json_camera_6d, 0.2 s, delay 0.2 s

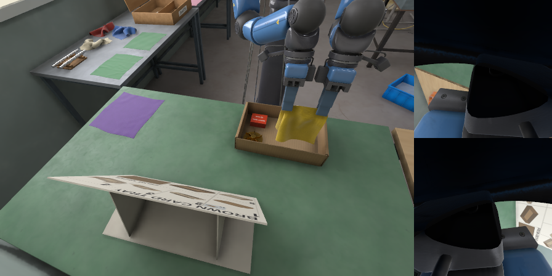R 237 -95 566, 3 83 55, -33 53 -78, 3. L 324 -78 541, -3 82 57, 32 -53 78, 4. Base. Camera 578, -9 -64 -76
{"right": {"position": [0.237, -0.095, 0.566], "rotation": [0.945, 0.156, -0.289, -0.327, 0.529, -0.783], "gripper": 0.003}, "left": {"position": [0.324, -0.078, 0.541], "rotation": [-0.946, -0.211, 0.245, 0.322, -0.535, 0.781], "gripper": 0.004}, "base": [0.000, 0.000, 0.000]}

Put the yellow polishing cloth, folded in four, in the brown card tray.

{"right": {"position": [0.231, -0.051, 0.579], "rotation": [0.945, 0.155, -0.287, -0.324, 0.547, -0.772], "gripper": 0.000}, "left": {"position": [0.319, -0.033, 0.555], "rotation": [-0.947, -0.207, 0.246, 0.320, -0.546, 0.774], "gripper": 0.001}, "base": [0.000, 0.000, 0.000]}
